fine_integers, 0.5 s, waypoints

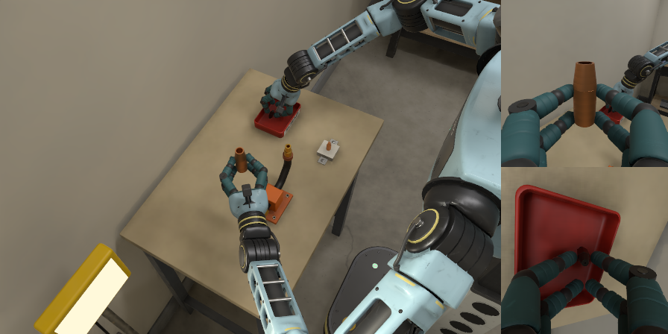R 602 -197 836, 39 4 -92, 89 23 39, 14, tips 19 -16 130, 19 15 131, -19 8 129, -19 -9 128. L 499 140 1048, 64 -77 0, -77 -64 0, 19, tips 19 18 130, 19 -17 130, -19 -17 130, -19 18 130. Base. Camera 162 584 1904, 31 -44 -84, -86 -50 -6
60240,-19685,83559,17483,22183,3945,1407,1922,-1572,12992,1857,1456,13063,-1857,849,12852,-1857,-911,12828,49945,14033,104767,16965,-7961,16941,1910,1927,1789,13017,1857,-1741,13017,-1857,-1739,13013,-1857,1773,13031,0,0,0

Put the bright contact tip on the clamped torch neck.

60042,-19674,84959,17485,22183,3948,2389,1821,-1991,13098,1857,1997,13085,-1857,1944,13088,-1857,-1884,13037,49940,14024,104790,16963,-7968,16948,421,1946,-718,11901,1757,2259,10214,-1957,2349,10017,-1957,-2248,10330,-11,-12,0
